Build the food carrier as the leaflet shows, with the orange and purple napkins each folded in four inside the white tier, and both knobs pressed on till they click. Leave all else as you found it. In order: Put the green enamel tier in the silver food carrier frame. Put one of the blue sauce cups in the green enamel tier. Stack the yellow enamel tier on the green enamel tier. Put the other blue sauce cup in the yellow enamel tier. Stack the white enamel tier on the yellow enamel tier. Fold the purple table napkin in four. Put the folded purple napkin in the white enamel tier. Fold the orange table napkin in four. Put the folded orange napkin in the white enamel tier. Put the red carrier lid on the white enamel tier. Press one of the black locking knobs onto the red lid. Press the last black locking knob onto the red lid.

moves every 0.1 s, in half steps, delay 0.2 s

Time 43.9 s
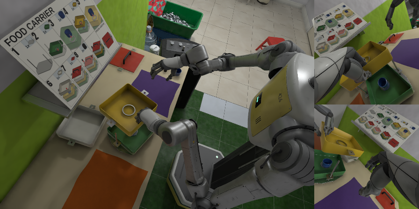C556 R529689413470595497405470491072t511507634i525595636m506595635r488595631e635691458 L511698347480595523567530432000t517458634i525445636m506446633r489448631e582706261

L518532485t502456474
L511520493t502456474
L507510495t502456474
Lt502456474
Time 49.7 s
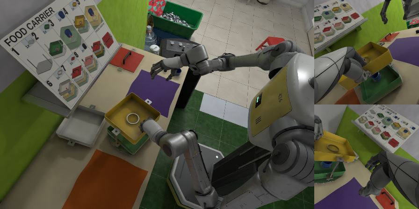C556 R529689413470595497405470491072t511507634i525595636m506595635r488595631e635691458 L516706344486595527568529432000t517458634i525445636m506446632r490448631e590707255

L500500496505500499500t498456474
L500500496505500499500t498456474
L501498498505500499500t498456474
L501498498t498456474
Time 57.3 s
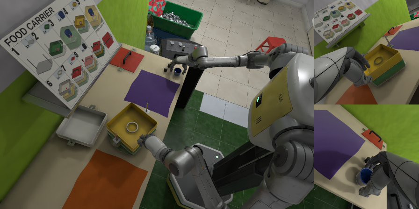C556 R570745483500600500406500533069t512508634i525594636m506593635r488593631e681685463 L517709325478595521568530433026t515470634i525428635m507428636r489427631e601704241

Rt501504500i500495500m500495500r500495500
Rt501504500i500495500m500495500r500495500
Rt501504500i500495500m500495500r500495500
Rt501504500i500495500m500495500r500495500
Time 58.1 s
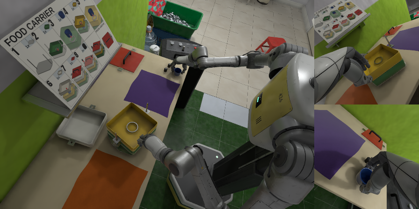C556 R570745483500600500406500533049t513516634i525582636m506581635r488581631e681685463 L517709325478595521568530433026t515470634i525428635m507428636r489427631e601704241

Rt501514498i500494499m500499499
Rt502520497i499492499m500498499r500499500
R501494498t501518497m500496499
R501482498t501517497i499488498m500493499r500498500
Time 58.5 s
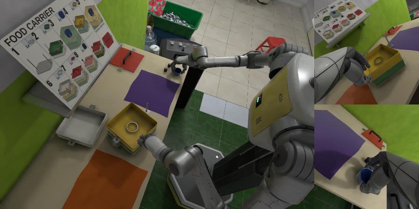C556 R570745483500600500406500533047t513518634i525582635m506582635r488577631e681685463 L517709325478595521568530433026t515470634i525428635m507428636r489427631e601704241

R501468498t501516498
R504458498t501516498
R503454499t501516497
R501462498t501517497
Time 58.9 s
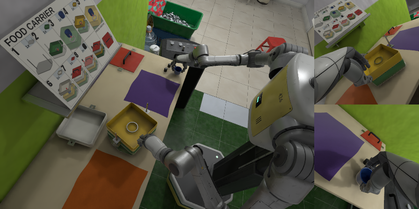C556 R570739483500600500406500533047t513518634i525581636m506581635r488575631e682683465 L517709325478595521568530433026t515470634i525428635m507428636r489427631e601704241

R501474498t501518497i499489498
R501488498t501517497
Rt501517497
Rt501517497
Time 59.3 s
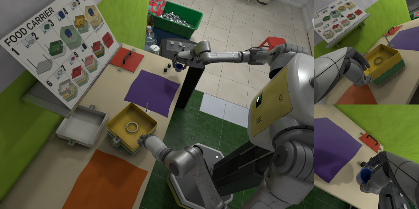C556 R570734483500600500406500533047t513518634i525581636m506581635r488575631e682680467 L517709325478595521568530433026t515470634i525428635m507428636r489427631e601704241

Rt501517497
R501496494t501517497
R500494468500496500500t501517497
R496490438500490500500t501517497
R487482414500482500500t501517497
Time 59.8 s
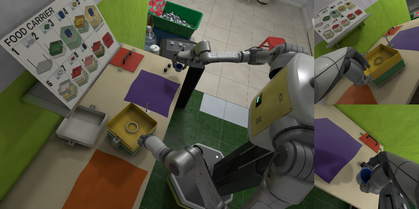C556 R570734480500600500405500532047t513518634i525581636m506581635r488575631e682681467 L517709325478595521568530433026t515470634i525428635m507428636r489427631e601704241

R478476402501478498500t501517497
R471472398500478500500t501517497
R467468400498476499500t501517497
R466468402498476499500t501517497
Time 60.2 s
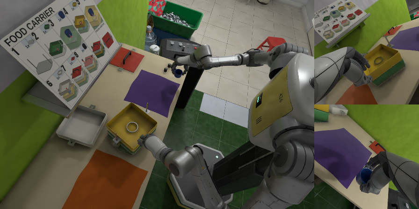C556 R565729460500600501401500517047t513518634i525581636m506581635r488575631e678684466 L517709325478595521568530433026t515470634i525428635m507428636r489427631e601704241

R466468402498476499500t501517497
R466468399498476499500t501517497
R466468399499476502500t501517497
R467468400499476502500t501517497
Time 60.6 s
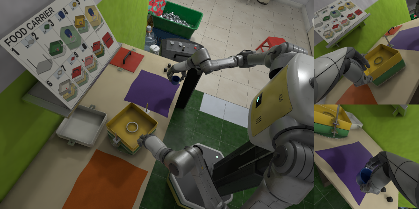C556 R557723438501600500400501499047t513518634i525581635m506581635r488575631e665687465 L517709325478595521568530433026t515470634i525428635m507428636r489427631e601704241

R467466400498476499500t501517497
R466468402498476499500t501517497
R467468400498476499500t501517497
R467468400498478499500t501517497
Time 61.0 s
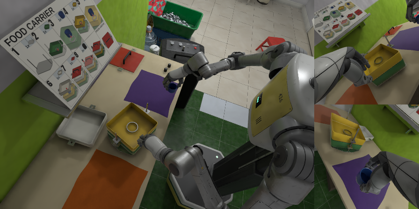C556 R549716416501600501402501481047t513518634i525581635m506581635r488575631e648690462 L517709325478595521568530433026t515470634i525428635m507428636r489427631e601704241

R466468402497478501500t501517497
R466468402497476501500t501517497
R467468400498476499500t501517497
R465470401500476500500t501517497
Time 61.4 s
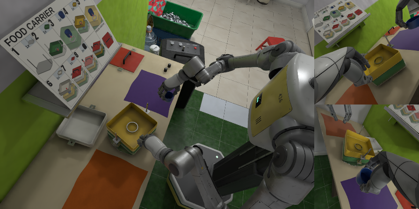C556 R542709394501600500407501464047t513518634i525581635m506581635r488575631e628692455 L517709325478595521568530433026t515470634i525428635m507428636r489427631e601704241

R461474404499476502500t501517497
R448490415497474501500t501517497
R432508429497474501500t501517497
R422528448497476501500t501517497
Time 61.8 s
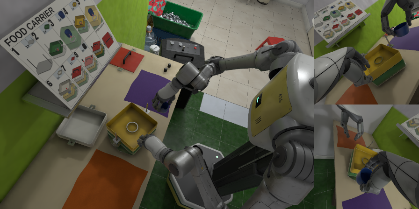C556 R532705373502600500416501447047t513518634i525581635m506581635r488575631e608689445 L517709325478595521568530433026t515470634i525428635m507428636r489427631e601704241

R414542465497478501500t501517497
R412550472499478502500t501517497
R413550475498480503500t501517497
R421544480496482502500t501517497
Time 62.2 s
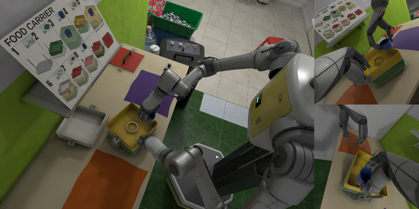C556 R511715362503600500428502430047t513518634i525581635m506581635r488575631e594683436 L517709325478595521568530433026t515470634i525428635m507428636r489427631e601704241

R435538485499484502500t501517497
R455526490499490502500t501517497
R472516496498494503500t501517497i498489498
R487506502t501517497
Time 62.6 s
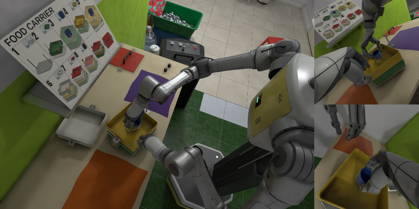C556 R498722359503600500436502423047t513518634i525581635m506581635r488575631e584678427 L517710325478595521568530433026t515470634i525428635m507428636r489427631e601704241

Rt501517497
R503498502t501517497
Rt501517497
Rt501517497 L502498501
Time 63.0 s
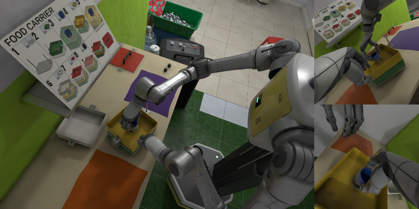C556 R496723358502600499437501423047t513518634i524581635m506581635r488575631e584677426 L517709325478595522568530433026t515470634i525428635m507428636r489427631e602704241

Rt501517497
R502498504t501517497
Rt501517497
Rt501517497
Rt501517497
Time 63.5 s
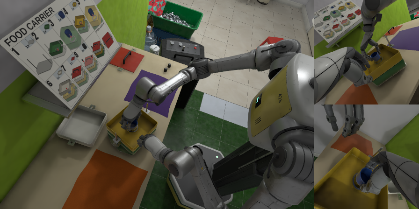C556 R496724359502600499437501423047t513518634i524581635m506581635r488575631e584678427 L517709325478595522568530433026t515470634i525428635m507428636r489427631e601704241

Rt501517497
Rt500517497
R503504502t500517497
R503516502t500517497
R502522501t500517497
R502518501t500517497
R502512501t500517497
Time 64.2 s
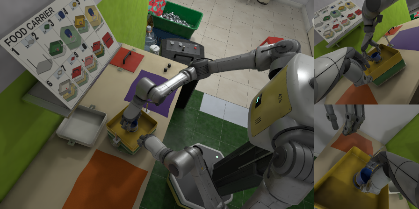C556 R496726359502600499437501423047t513518634i524581635m506581635r488575631e584679426 L517709325478595522568530433026t515470634i525428635m507428636r489427631e601704241

R499504497t500517497
R500498500t500517497
R500498507t500517497
R504498509t500518497
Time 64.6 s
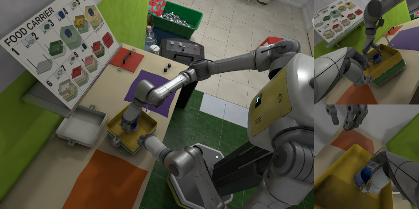C556 R496729358502600499437501423047t513518634i524581635m506581635r488575631e584679425 L517709325478595522568530433026t515470634i525428635m507428636r489427631e601704241

R509498505498500499500t500518497
R511500502t500517497
R507500495t500517497
Rt500517497
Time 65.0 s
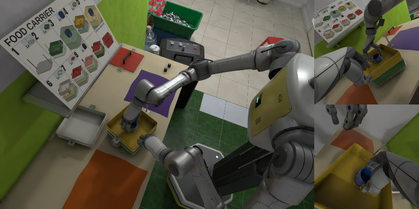C556 R496729359502600499437500423047t513518634i524581635m506581635r488575631e585679426 L517709325478595522568530433026t515470634i525428635m507428636r489427631e601704241

R498498499t500517497
R499500502t500518497
Rt500518497
Rt500517497
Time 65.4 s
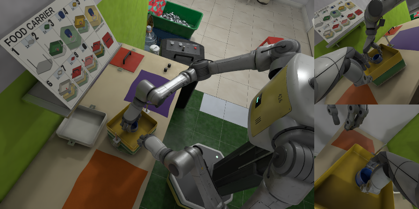C556 R496729359502600499437500423047t513518634i524581635m506581635r488575631e585679425 L517709325478595522568530433026t515470634i525428635m507428636r489427631e601704241

Rt500517497
Rt500517497
Rt500509499i500495499m500497499
Rt500501500i500500501m500499500
Rt500499500i500501500m500501500r500501500
hold
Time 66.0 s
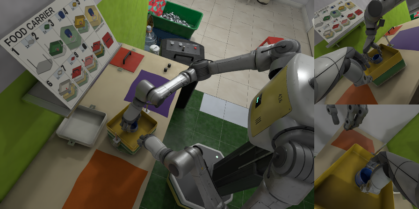C556 R496729359502600499437500423047t513518634i525581635m506581635r488575631e585679425 L517709325478595522568530433026t515470634i525428635m507428636r489427631e601704241

Rt500499500i500501500m500501500r500502500
R502498501i500501500m500501500r500502500
Rt499495500i500505500m500505500r500506500
Rt499494500i500507500m500508500r500511500
Rt499495500r500513500
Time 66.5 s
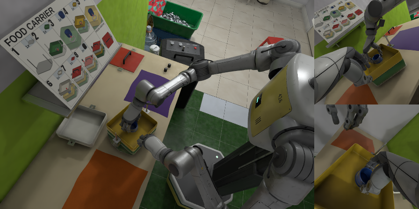C556 R496729359502600499437500423053t513515634i525584636m506584636r488579631e585679425 L517709325478595522568530433026t515470634i525428635m507428636r489427631e601704241

Rt500498500
hold
hold
R503484502t500498500i500503500m500503500r500503500
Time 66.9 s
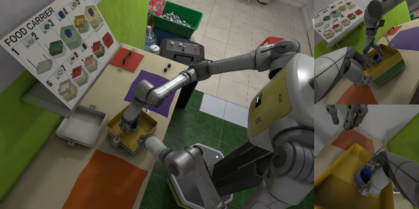C556 R496729359502600499437500423064t512511634i525590636m506590635r488591631e585679425 L517709325478595522568530433026t515470634i525428635m507428636r489427631e601704241

R503458502
R511436502499504502500t501505500i500497500m500496500r500496500
R530426501498508503500t501505500i500493500m500495500r500495500
R554430506499516506500t501505500i500491500m500495500r500495500 L491490511498498499500
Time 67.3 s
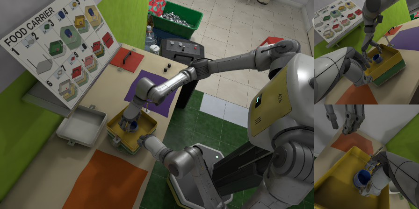C556 R497721359502600498436500424066t512510634i525592636m506592636r488593631e584678428 L517709325479595522568530433026t515470634i525428635m507428636r489427631e601704241

R576446512498524508500t501504500i500497500m500495500r500495500 L471476530496494495500
R590466520494530510500t501504500i500497500r500495500 L450462547493490492500e407504566
R594488529494532510500t500499500m500499500 L432452558493486489500e382496585
R595504536494532510500t500504499i500495499m500499499 L425454563491486488500e376482590
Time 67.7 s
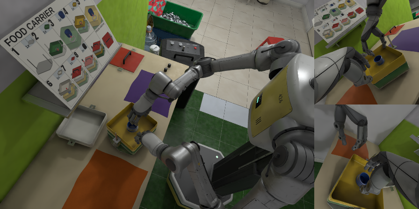C556 R514709362493600496422492438051t513517634i525584636m506584636r488585631e596685436 L508704332482597517573525436026t515471634i525428635m507428636r489427631e590705249

R594512538494532510500t500501500i500500499m500499500 L417458563489486487500
R593516535496532511500t500503500i500499500 L413474559491486488500
R593524535496532511500t500500501i500502500 L407496550493486489500
R590536536496532511500 L403516541492486491500
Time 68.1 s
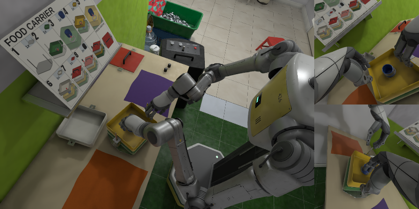C556 R531711369484599494412483457049t513518634i525582635m506584635r488584632e621699438 L492698343490599510581514442026t515471634i525428635m507428636r489427631e564699268

R583548536496534511500 L404528535493488492500
R572552532497530510500 L406542527493488492500
R561550526497526510500 L410556520492488493500
R546540520498520508500 L420572507494488494500
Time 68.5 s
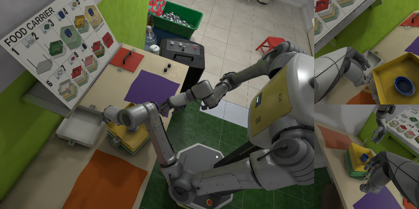C556 R550721378473596496405473482049t513518635i525583635m506583636r488584632e651709433 L468705352500600502587501451026t515470634i525428635m507428636r489427631e550690282

R532528512500512504500 L431584495496490495500
R519516507499506502500 L443586486496490495500
L453578482496492495500
L465562485497494498500
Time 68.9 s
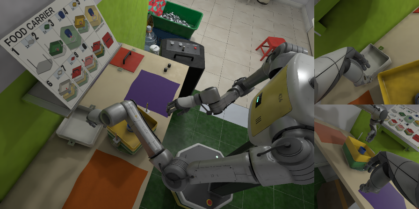C556 R555726380469595497405469491049t513518635i525583635m506583636r488584632e666710428 L455720351506600499590494457026t515470634i525428635m507428636r489427631e545684290

L478542490498496499500
L491524492
L499510495499498502500
hold
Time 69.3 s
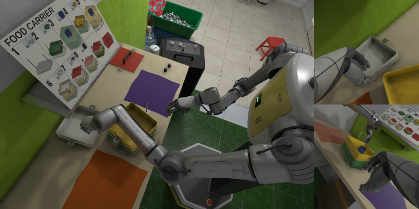C556 R555727381470595497405469491049t513518635i525583635m506583636r488584632e667710428 L449730349509600497591491460026t515471634i525428635m507428636r489427631e542682294

hold
hold
hold
hold
R501500498
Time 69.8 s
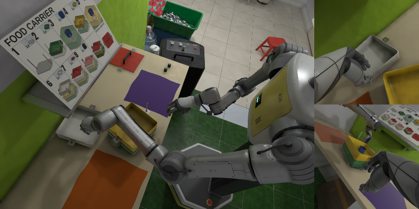C556 R555727380470595497405470491049t513518635i525583635m506583636r488584632e667710428 L449731349508600497592491461026t515471634i525428635m507428636r489427631e543682294

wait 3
L504518500
L504542500
L503552502
L503550502
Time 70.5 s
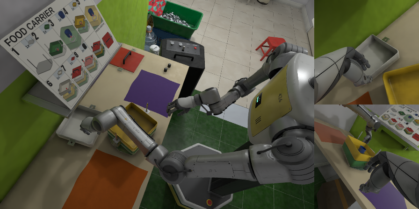C556 R555727380470595497405469491049t513518635i525583635m506583636r488584632e667710428 L449734349508600496592491461026t515471634i525428635m507428636r489427631e543683295

L503538499
L503524499
L503510499
hold
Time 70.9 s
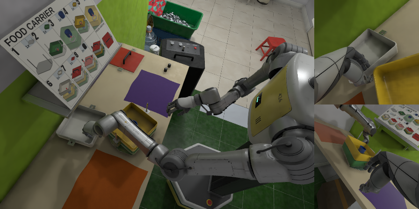C556 R555727380470595497405469491049t513518635i525583635m506583636r488584632e667710428 L449744349508600496592491461026t515471634i525428635m507428636r489427631e544683298

hold
Lt501497500i500501500m500503500r500502500
Lt501493500i500504500m500506500r500505500
hold
Lt501495500i500504500m500506500r500505500
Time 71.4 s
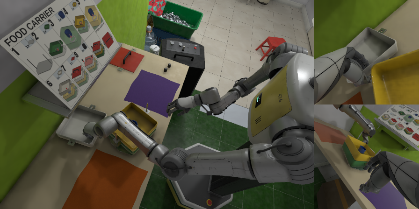C556 R555727380470595497405469491049t513518635i525583635m506583636r488584632e667710428 L449745349508600497592491461024t515469634i525429635m507430636r489428631e544683298

L503498499t501495500i500505500m500506500r500505500
Lt501495500m500506500r500505500
Lt501495500i500505500m500506499r500505500
Lt501495500i500505500m500506499r500505500
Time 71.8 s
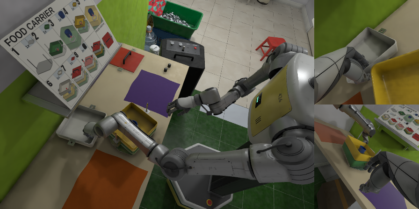C556 R555727380470595497405469491049t513518635i525583635m506583636r488584632e667710428 L449745349508600497592491461010t516462635i525435635m507438636r489435631e544683298

Lt501495500i500505500m500505500r500505500
Lt500500499i500505500m500501500r500505500
Li500505500m499500500r500504500
Lt501488496i499505498m499504498r500506500
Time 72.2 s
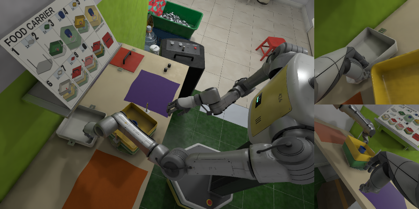C556 R555727380470595497405469491049t513518635i525583635m506583636r488584632e667710428 L449745349508600497592491461001t517458635i525440636m507443636r489441631e544683298

Lt504468487i497514493m499510496
Lt507453473i495522487m499514492
L503494499t507452469i495526485m499515491r500509496
L503482499503500506500t507454470m500516491
